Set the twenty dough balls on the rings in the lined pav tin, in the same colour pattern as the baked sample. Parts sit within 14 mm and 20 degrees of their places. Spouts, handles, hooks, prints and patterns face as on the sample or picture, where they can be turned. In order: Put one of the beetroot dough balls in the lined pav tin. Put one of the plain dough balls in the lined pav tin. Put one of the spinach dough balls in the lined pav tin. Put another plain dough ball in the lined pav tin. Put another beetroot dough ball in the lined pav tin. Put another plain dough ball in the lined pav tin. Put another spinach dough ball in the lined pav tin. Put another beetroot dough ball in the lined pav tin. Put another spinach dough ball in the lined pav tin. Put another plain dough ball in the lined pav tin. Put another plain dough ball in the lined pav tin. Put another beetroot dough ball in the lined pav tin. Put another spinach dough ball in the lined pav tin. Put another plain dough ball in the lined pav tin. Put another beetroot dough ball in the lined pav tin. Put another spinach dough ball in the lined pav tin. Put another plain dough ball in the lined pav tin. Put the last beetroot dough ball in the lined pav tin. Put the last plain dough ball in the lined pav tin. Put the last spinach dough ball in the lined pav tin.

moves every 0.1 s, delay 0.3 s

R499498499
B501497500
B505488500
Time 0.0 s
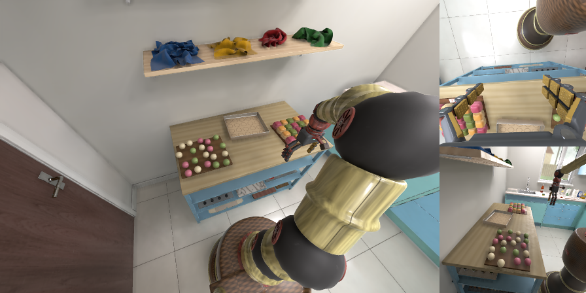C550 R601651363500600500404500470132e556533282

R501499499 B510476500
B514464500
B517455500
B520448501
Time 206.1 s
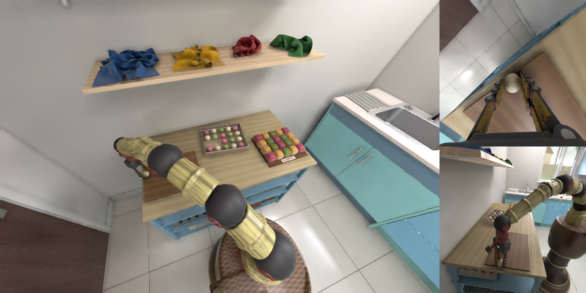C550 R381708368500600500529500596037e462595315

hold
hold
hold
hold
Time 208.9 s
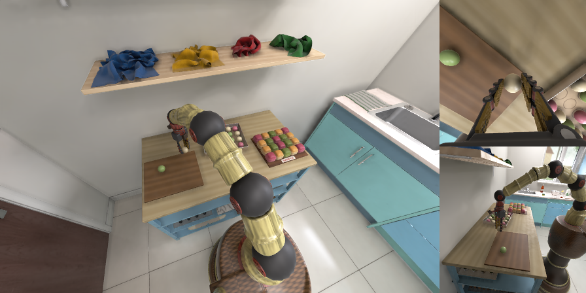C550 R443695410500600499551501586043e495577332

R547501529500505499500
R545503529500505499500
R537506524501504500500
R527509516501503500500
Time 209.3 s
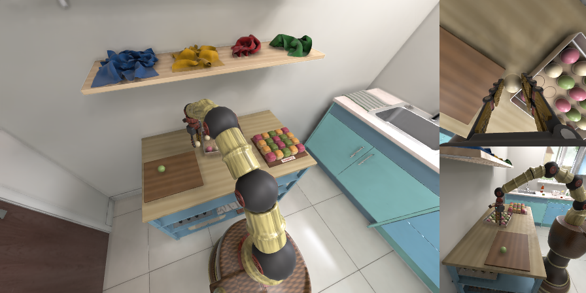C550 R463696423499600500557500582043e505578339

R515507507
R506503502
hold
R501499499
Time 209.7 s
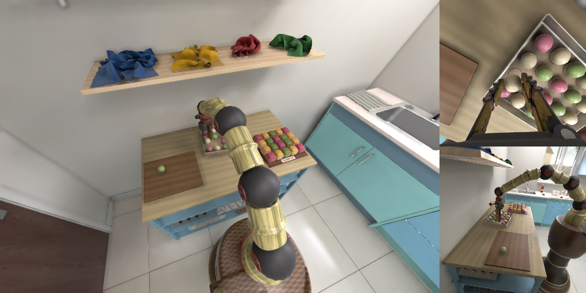C550 R479699434500600500562501578043e512582345

hold
hold
hold
hold
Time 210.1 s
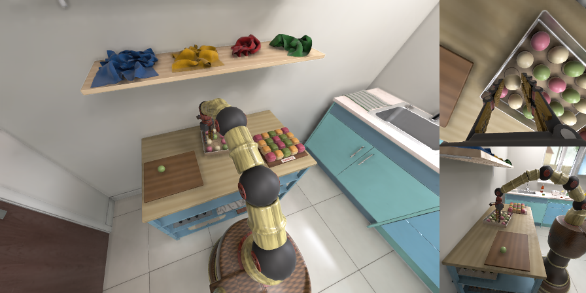C550 R480700435500600500563500578043e513583346

R501506499
R501514499
R502522498
R503527499
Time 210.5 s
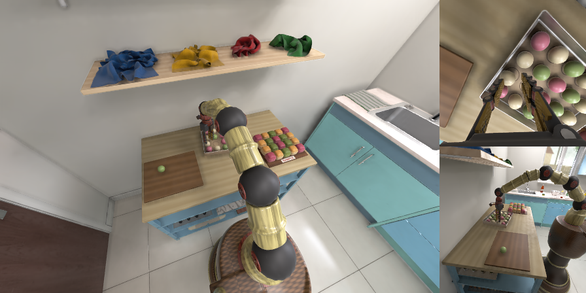C550 R480700435500600500563500578043e512583346

R503523499
R502516496499501499504
hold
R501503495500500500500
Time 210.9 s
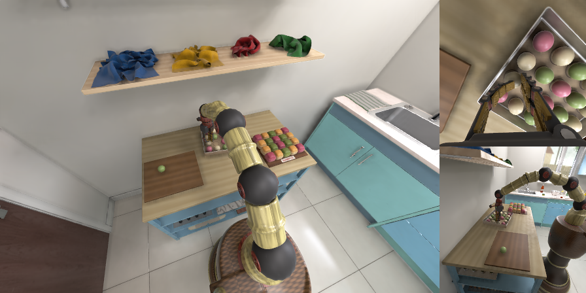C550 R480706436499600501563500578041e512587349

R502502496
hold
hold
hold
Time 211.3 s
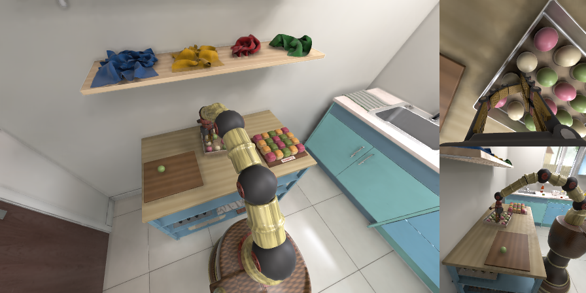C550 R480710435500600500563500578042e511588348

R501499499
hold
hold
R501491499
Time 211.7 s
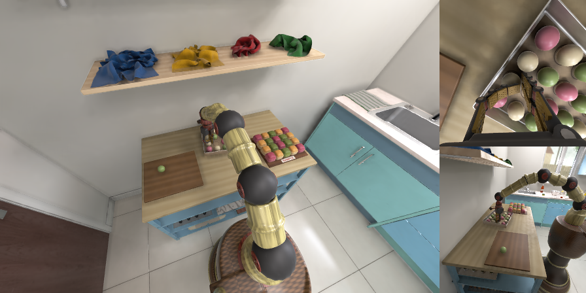C550 R480710435500600500563500578044e512589348

R501481499
R497470496500499500500
R490466491500498500504
R476473481500497500500
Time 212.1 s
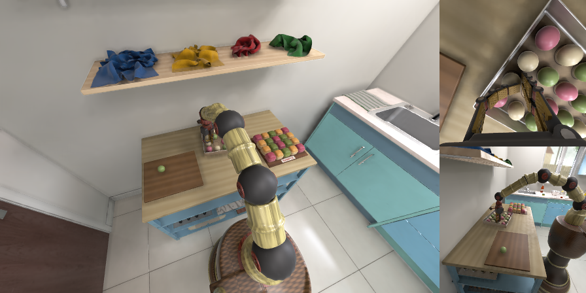C550 R480709434500600500563500578044e512588348

R463483471500496500500
R457491466500495500500
R456495466500494500500
R458498466499495500500
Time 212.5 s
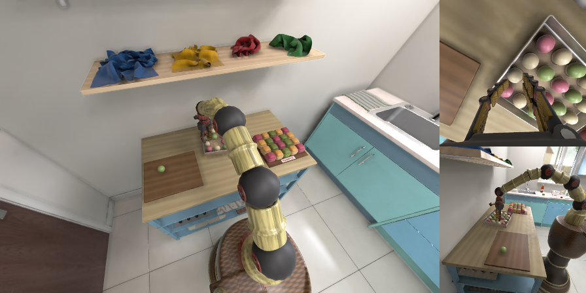C550 R474697430500600500561500579049e509580343

R458498466499495501500
R458498466499495501500
R457498465500495500500
R457498466500495500500
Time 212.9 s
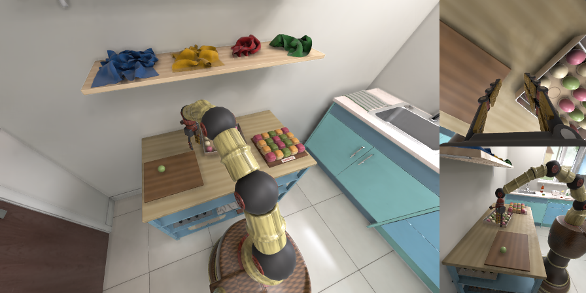C550 R456695416501600501554499584056e501576335

R457498466500494501500
R457498466500495501500
R458498466499495501500
R458500466499495501500
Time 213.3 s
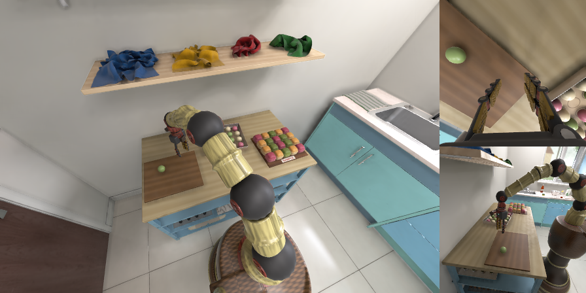C550 R436695401501600501548499588056e492574328

R459501467500495501500
R466503472500495500500
R475504479
R487503489499498501500
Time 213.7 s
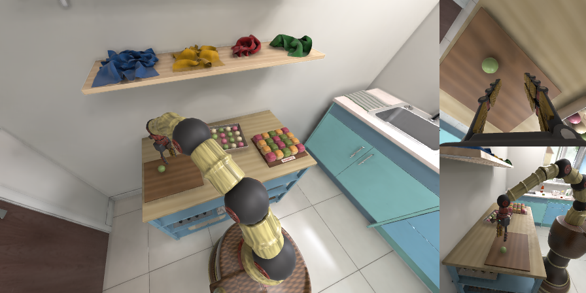C550 R417696387500600500541500591056e482575321

R497502495
R501500498500500501500
hold
R501498499
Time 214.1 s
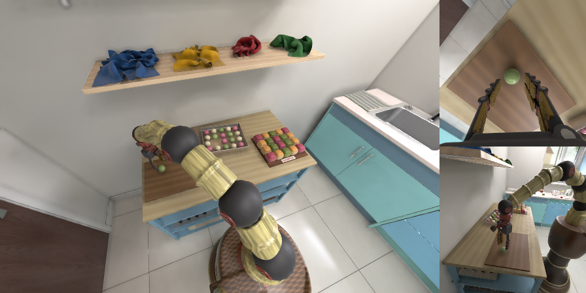C550 R406698378501600500536499593056e476578318

hold
hold
R502497500500497500500
R502495499500494500500
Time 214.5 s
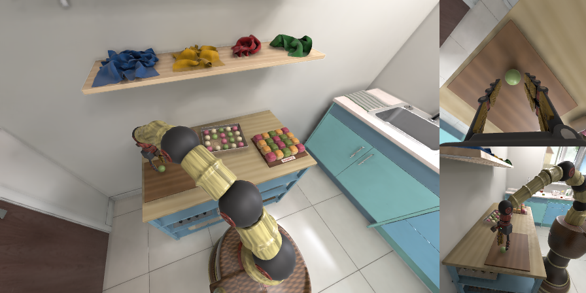C550 R405698377500600500536500593056e476579317

R501495499500491500500
R501496499500489500500
R501499499500489501500
R501501499500492501500
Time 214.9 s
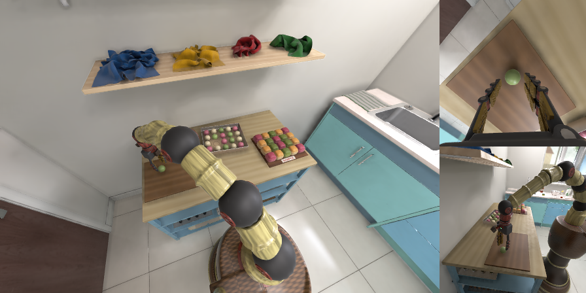C550 R405698377500600500532500595056e476578317

R502501499500496500500
hold
hold
hold
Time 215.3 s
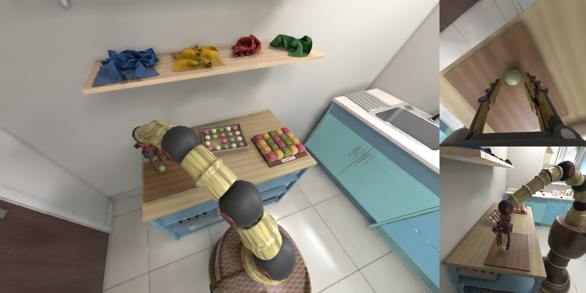C550 R405698377500600500517500599056e476578317

R502506500
R501515500
R501521500
R500518500
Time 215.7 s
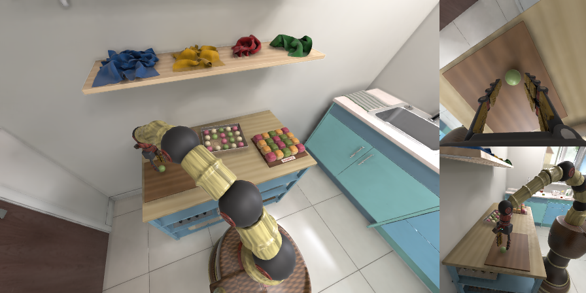C550 R405699378500600500516500599056e476578317

R502512499
R502505499
hold
hold
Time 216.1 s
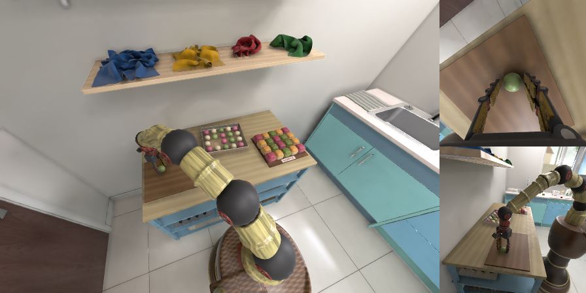C550 R405708378501600500516500599056e474583319

R501498499500500500489
hold
hold
hold
hold
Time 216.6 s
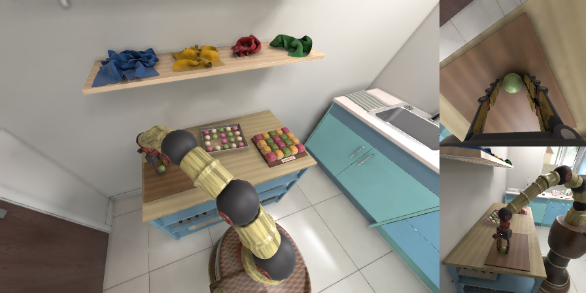C550 R405709378500600500516500599056e474584319

hold
hold
hold
hold
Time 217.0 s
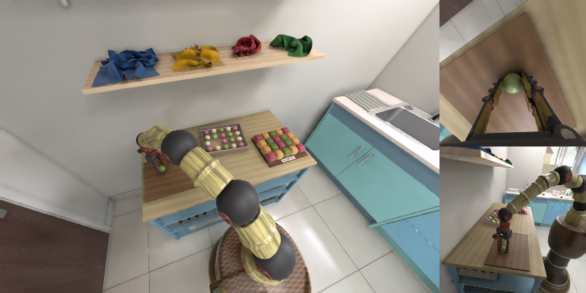C550 R405709378500600500516500599045e474584319

R501498499500500500497
hold
hold
hold
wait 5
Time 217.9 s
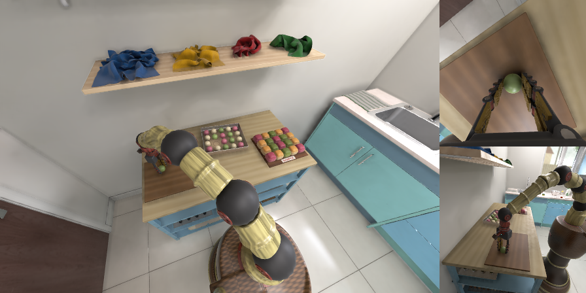C550 R405709378500600500516500599044e474584319

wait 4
R502489500
R502480500500499500500
R507471503500497501500
R515469508500494500500
